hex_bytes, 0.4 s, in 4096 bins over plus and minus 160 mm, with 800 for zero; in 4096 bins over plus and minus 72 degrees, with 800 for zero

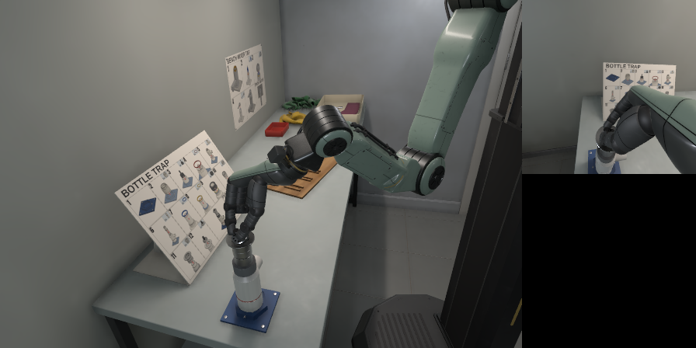R -85 386 503, -35 87 -34, -69 0 72, 0, tips 20 41 148, 22 67 150, 8 54 76, -13 52 67. Base. Camera 617, -5 47 88, 100 10 0

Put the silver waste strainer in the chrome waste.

78F7F681F80290C802FF8800800800800800800800800800800800800800800800
